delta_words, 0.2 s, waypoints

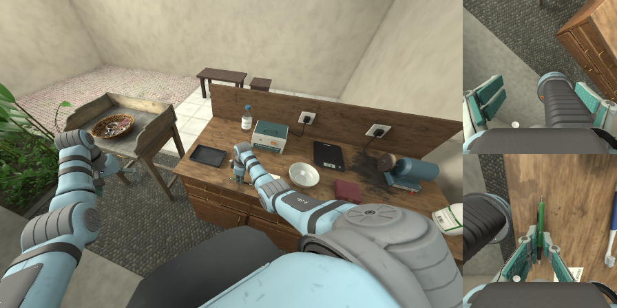R 46 697 444, -1 100 1, 33 -1 94, 10. L -424 522 305, 0 100 0, 90 0 44, 120. Camera 727, 0 74 67, 100 0 0

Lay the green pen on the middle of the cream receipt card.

R right 14 up 25 away 2 tipaway 0 close 4 L right 0
